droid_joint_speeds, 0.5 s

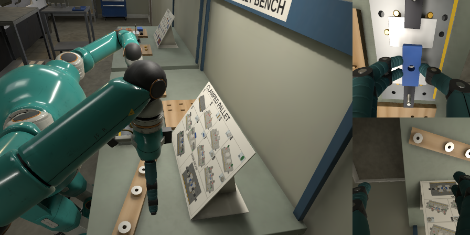R joints 120 110 -68 111 117 -111 -56, 362 -409 260, 0 0 -100, 0 100 0, 126, tips 0 -75 146, 12 74 147, -12 74 147. L joints 103 77 -60 137 -74 93 -95, 344 181 116, 0 1 -100, -100 0 0, 23, tips 0 20 145, 12 -20 147, -12 -20 147. Torso joints 417. Base. Camera 346 -761 663, 16 81 -56, 98 -17 3

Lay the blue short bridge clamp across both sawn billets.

[0.00, 0.00, 0.00, 0.00, 0.00, 0.00, 0.00, 0.00, 0.000, 0.000, 0.000, 0.000, 0.000, 0.000, 0.000, 0.000, 0.000, -0.06, 0.00, -0.02, 0.03, -0.07, -0.04, 0.00, 0.94, 0.000, 0.000, 0.000, 0.000, 0.000, 0.000, 0.000, 0.000, 0.000, 0.000, 0.000, 0.000, 0.000]
